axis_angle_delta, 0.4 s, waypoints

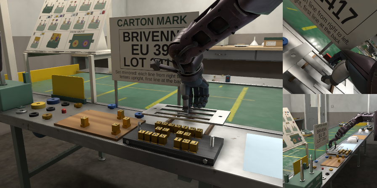R 542 -190 46, 0 0 -100, 100 2 0, 37, tips 13 14 104, 17 64 105, 4 64 105, -10 63 102, -23 59 92. Base. Camera -54 -371 242, 84 48 -24, 49 -87 -1

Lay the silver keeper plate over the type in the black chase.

position: -9.1 -0.1 -0.2; rotation: 0.91 0.18 0.38 2.0; gripper: 2.2; thumb: 0.0 2.7 -0.8; index: 0.0 -1.6 -0.3; middle: 0.0 -0.8 -0.2; ring: 0.0 -0.4 0.0; little: 0.0 0.0 0.0
